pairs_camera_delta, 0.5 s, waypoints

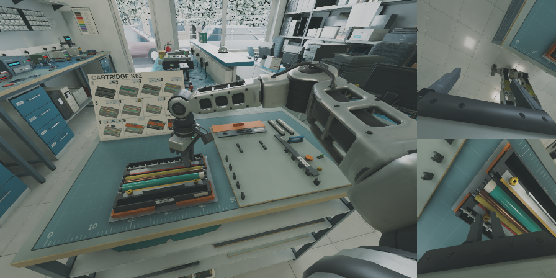R -69 74 510, 0 80 60, -40 55 -73, 19. L -478 159 136, 0 80 60, 91 -25 34, 110. Base. Head -25 37. Camera 429, 0 -80 -60

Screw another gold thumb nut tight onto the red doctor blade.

R: position x=+0 y=+0 z=+0 rotation rx=+0.1 ry=-0.6 rz=-0.5 grip=-8 | L: position x=+0 y=+0 z=+0 | base forward=+0 left=+0 turn_left=+0.0
